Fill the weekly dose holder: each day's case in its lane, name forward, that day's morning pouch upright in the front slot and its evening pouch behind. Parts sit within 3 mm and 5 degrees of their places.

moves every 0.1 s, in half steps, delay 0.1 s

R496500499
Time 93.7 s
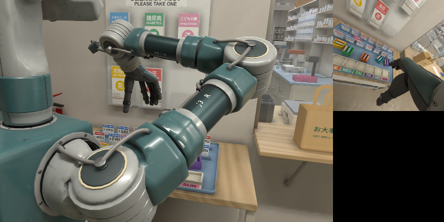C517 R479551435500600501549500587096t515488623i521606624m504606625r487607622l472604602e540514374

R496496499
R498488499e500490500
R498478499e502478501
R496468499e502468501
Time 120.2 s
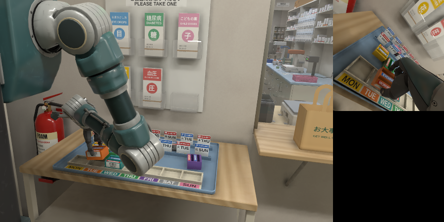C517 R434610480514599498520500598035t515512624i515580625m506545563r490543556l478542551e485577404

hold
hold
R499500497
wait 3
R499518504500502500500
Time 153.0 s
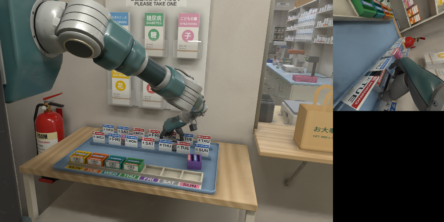C517 R508619526500592540400499502050t515502624i515592626m506543574r490540566l479539559e511542438

R496514499m500500501
hold
R498498495
Rm500500499
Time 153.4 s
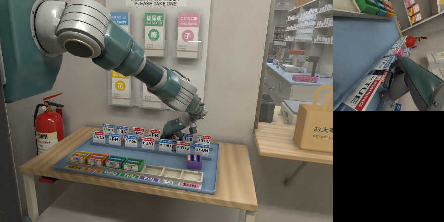C517 R508621526500592540400499502051t515502624i515592626m506543575r490540566l479539559e509542439

hold
hold
R494496498
hold
hold
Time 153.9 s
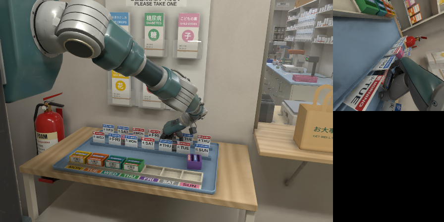C517 R508621526500592540400499502051t515502624i515592626m506543574r490540566l479539559e509542439

hold
Rt500505500i500496500
hold
Rt500505500i500496500
Rt500505500i500496500
Ri500496500
Rt500503500i500498500
Rt500509500i500491500m500500498r500500498l500500499
Rt501516499i501484499m500500497r500500497l500500497
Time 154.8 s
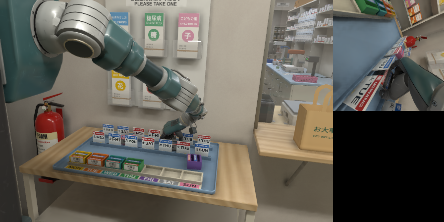C517 R508621526500592540400499502043t515507624i515587625m506543574r490540566l479539559e509542439

R496486499t501518499i501482499m500500497l501500497
R497466497t501519499i501482499m500500497r500500497
R497448497i501482499m500500497r500500497l501501498
R498436495m500500497l500500498e536474479
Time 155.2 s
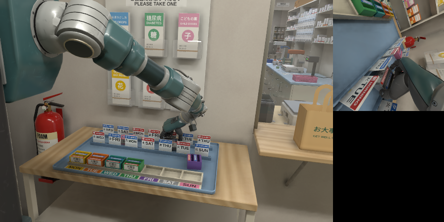C517 R508615526500592540400499502041t515509625i515586625m506544569r490540561l479540556e514541436

R497432497m500500497r500500497l500500498e533470485
R499434497m500500497l500500498
R496444492m500500497r500501497l500501498
R497456480500502500500
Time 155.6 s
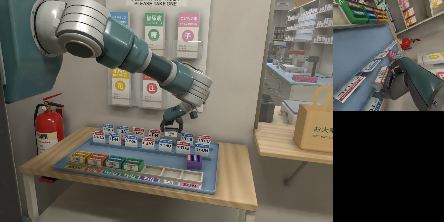C517 R508603525500592540400499502041t515509625i515586625m506544566r491540559l479540553e519536432

R497470456501504498500i502481499m500501498l500501498
R498484431500506496500m500501498r499501499
R498496408500506494500
R497506394500508494500e546468404
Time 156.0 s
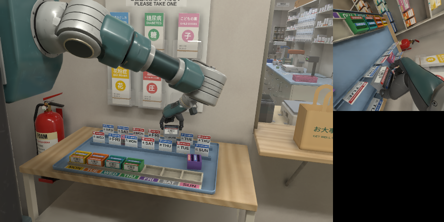C517 R508598514504592539400502506042t515509625i516586626m506545563r490541557l478541551e527532421

R497516388500508494500r500501499l500501500
R496522385498508493500
R496528385498508493500
R496530385498510493500
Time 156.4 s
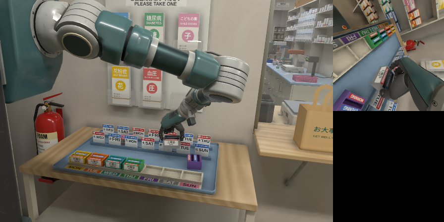C517 R508603487512591539401508513042t515509625i516586626m506545563r490542556l478542551e537522395

R497532392499510491500
R498530403500508494500
R497528422500504496500
R498524448499502497500
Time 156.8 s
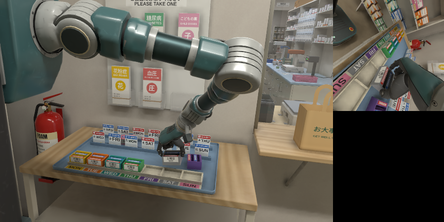C517 R508609468518591537403512519042t515509625i516586626m506545563r490542556l478542551e539515385

R497518473499502497500
R498508489
R497500497
hold
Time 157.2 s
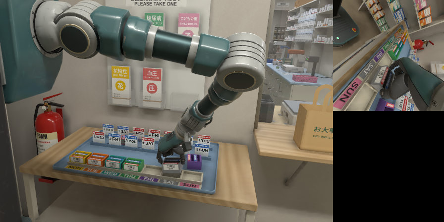C517 R508612463520591537403514520042t515509625i516586626m506545563r490542556l478542551e539512383

hold
hold
hold
R497500501
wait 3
R493506497
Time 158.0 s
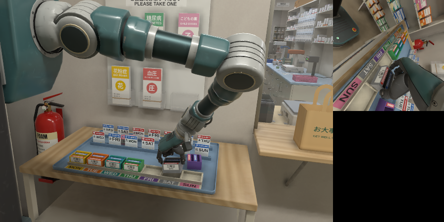C517 R508613464520591537403514520042t515509625i516586626m506545563r490542556l478542551e539513383

R491514497500502500500
R491516497
R494512500
R491508501
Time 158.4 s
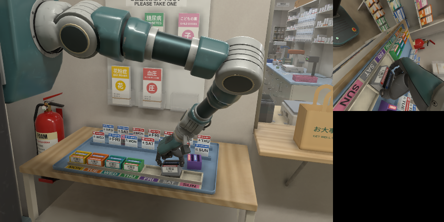C517 R507615463520591536403513521042t515509625i516586626m506545563r490542556l478542551e539514384

R487504500
R492504499502500507500
R499508497503500516500
R505512498503500520500t502520498i500484499r500501500
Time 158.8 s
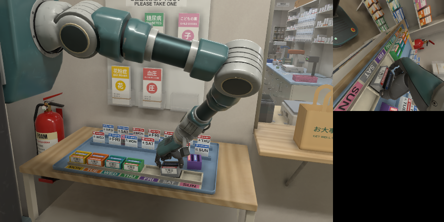C517 R507617463516591537403508521042t515507625i516585626m506545563r490542556l478542551e538517384

R508512496504500518500
R503506497504500512500
hold
hold
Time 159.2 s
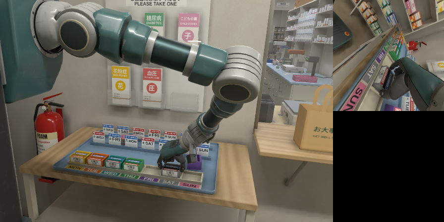C517 R508619463507592540402498521042t515508625i515585626m506545563r490543556l478542551e538519383

hold
Rt501510500i500491500
R498496499t500501500i500500501
Rt500499500i500501500
Rt500499500i500501500
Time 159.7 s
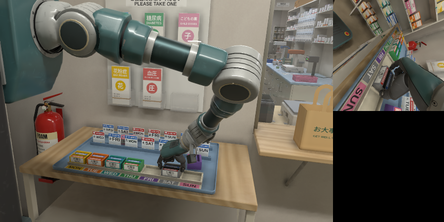C517 R508619463507592539402498521044t515507625i515587626m506545563r490543556l478542551e538519383

Rt500498500i500502500
R498496499t500498500i500503500
R498488499t500497500
R496478500t500497500m500499503r500499502l500499502
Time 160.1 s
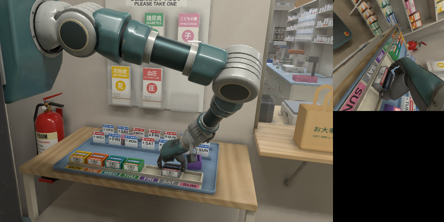C517 R508618463507592539402498521048t515504625i515590626m506545563r490543556l478542551e538518383

R491476507498504499500i500502500m500499507r500497504l500499503
R484478515497508501500t500502500i500500499m500499511r500497509l501497508
R481480523496512500500t500501500i500501500
R478482526496514500500t501507500i501494500m500500503r500500504l501499503
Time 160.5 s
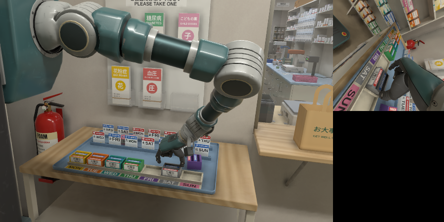C517 R506613466509592537403499526048t515504625i515591626m506543573r490540564l479539558e538516383

R474486531496516500500t500499500i501500500m500501501r500501502l500500501e501502520
R471488532495516502500t500505500i500494500m500500499r500501500
R470486534497516503500t500499500i500501500m500500501r500500501
R471488532495516502500
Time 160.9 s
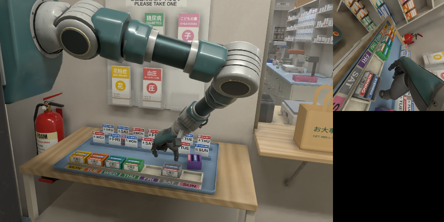C517 R501611472511594533407499536043t515507625i515587626m506543573r490541566l479539559e539517387

R471490532495518502500
R471490532495518502500
R471490532497516501500
R471490532497516503500
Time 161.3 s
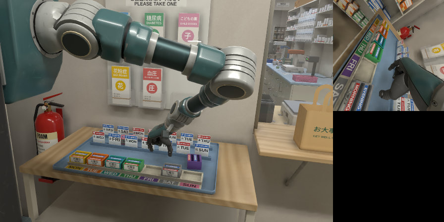C517 R496609479513595528412499547045t515506625i515588626m506543574r490540566l479539559e538520391

R470490534495518502500
R469490538495520502500
R464490544496522505500
R461490547494524504500
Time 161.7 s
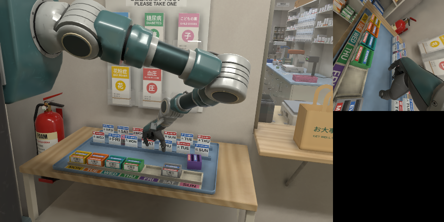C517 R489607489515596522420498560045t515506625i515588626m506543574r490540566l479539559e536525399

R457488552494528504500
R453486557493530506500
R448486566495534509500
R444486575495538509500
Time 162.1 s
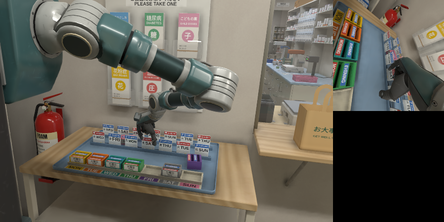C517 R482605499514598515433499574045t515506625i515588626m506543574r490540566l479539559e532532406

R437486583494542511500
R432486590493544512500
R428490595495546513500e425544585
R428494595495548513500
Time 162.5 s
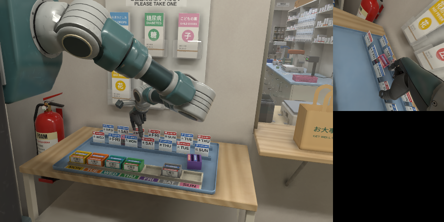C517 R468602518509599506459498591045t515506625i515588626m506543574r490540566l479539559e521544421

R434500586498544512500
R442506575500538511500
R459518553499528508500
R473526533500518506500
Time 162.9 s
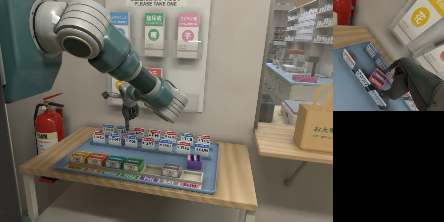C517 R454604537500600502491499600045t515506625i515588626m506543574r490540566l479539559e500552440

R486518514
hold
hold
hold
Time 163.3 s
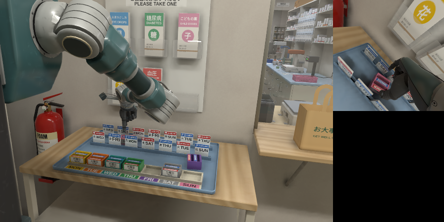C517 R453606539499600502494498600045t515506625i515588626m506543574r490540566l479539559e497553441

hold
hold
R498516499500502500500
R498534499500504500500
R499540497
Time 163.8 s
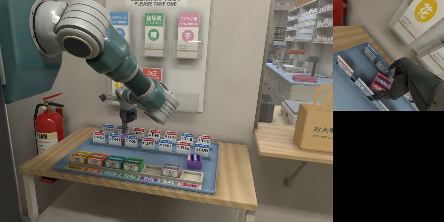C517 R453609539499600502495498600045t515506625i515588626m506543574r490540566l479539559e496553441

R498532499
R499518497
hold
hold
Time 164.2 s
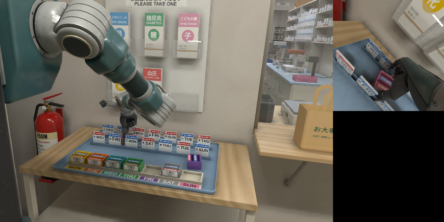C517 R453615539499600502496498600045t515506625i515588626m506543574r490540566l479539559e494556440

hold
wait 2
R496512499
R496524499t500501500i500499500
R494528498t500502500i500498500m500500499r500500499
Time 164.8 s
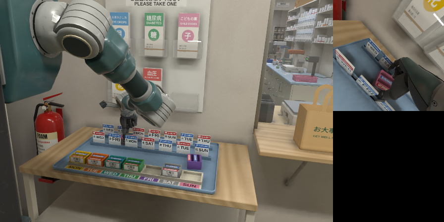C517 R453616539499600502496498600045t515506625i515588626m506543574r490540566l479539559e494556440

R496524499t500508500i500492500m500500498r500500498l500500498
R497514497t500501500i499500500m500501500r499500500l501500500
R499504497t500498500m500500501r500500501l500500501
hold
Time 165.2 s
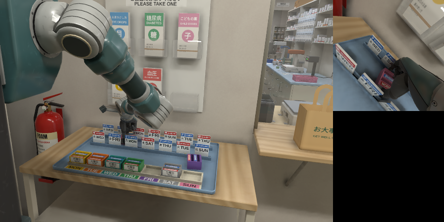C517 R453620539499600502496498600041t515509625i515586626m506544574r490540566l479539559e492557440

hold
hold
Rt500504500i501497500
Rt500509500i501491500
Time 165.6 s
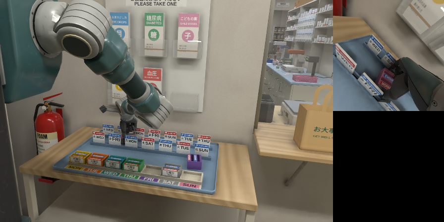C517 R453620539499600502496498600043t515507625i515587626m506543574r490540566l478539560e492557440

Rt500502500i500499500m500500499r500500499
Rt500508499i500493499m500500498r500500498l501500498
Rt501513499i501487499m500500497r500500497
Rt501516498i501484498m500500497r500500497l501500497
R499484497t501518498i501482498m500500497r500500497
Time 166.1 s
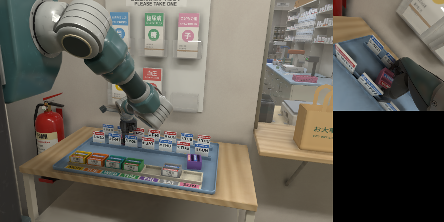C517 R453620539499600502496498600034t515513625i515581626m506544572r490540564l479539558e492557440

R499456497t501519497m500500497r500500497l501500497e517484506
R498430499m500500497r500500497e525476507
R496418499m500500497r500500497l500500498e524474509
R503420493m500500497r500500497l500500498
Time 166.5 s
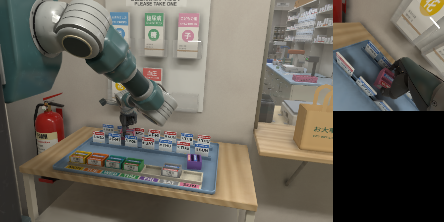C517 R453610539499600502496498600033t515514624i515581626m506544568r491540560l480539555e495555440

R513430481501502498500
R531446462499504497500i502482497m500500497r500501498l500501498
R550462442499506497500
R567476425500506496500
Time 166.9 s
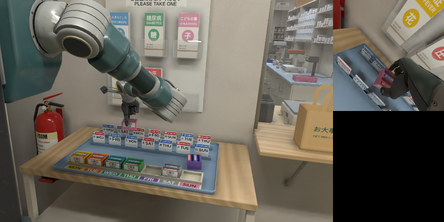C517 R459596531500600502498498600033t515514624i515581625m506544564r491540557l479540552e506550435

R578486412500508496500i502482498m500501499r499501499l500501499
R582496405500508496500
R585502404500508496500e572466410
R585506404498508493500t500517497r500502499l500501499
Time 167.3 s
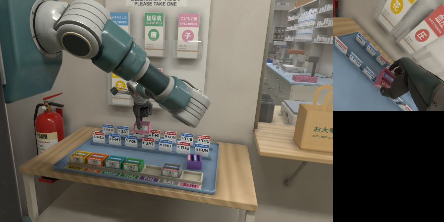C517 R477595512504600503504497600034t515514624i515582625m506545563r490541556l478541551e521546416

R585508404498508493500
R585510404498508495500
R585512404498510495500
R584514406498510495500
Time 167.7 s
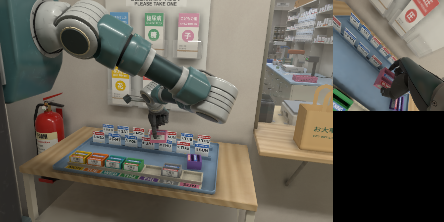C517 R496597491508600501511498599034t515514624i515581625m506545563r490543556l478542550e533534396

R584516406498508495500
R584518406498508493500
R582518407498508493500
R573520418498508495500
